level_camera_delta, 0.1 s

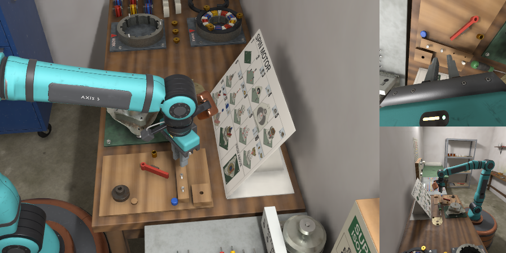R -38 890 727, -1 100 1, -60 -1 80, 21. Camera 1801, -1 73 69, 100 1 0

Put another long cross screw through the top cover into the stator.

R502533497499499500500
